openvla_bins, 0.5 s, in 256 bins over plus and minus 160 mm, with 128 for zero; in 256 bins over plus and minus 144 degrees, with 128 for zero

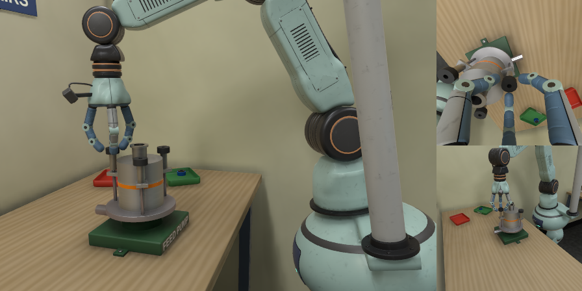R -236 1 751, 0 98 20, -40 -18 90, 37, tips 0 -27 147, 23 13 146, -23 13 146. Base. Camera 356, 0 -98 -20

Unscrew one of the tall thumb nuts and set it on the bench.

128 128 128 128 184 140 67 128 128 128 128 128 128 128 128 128 128 128 128
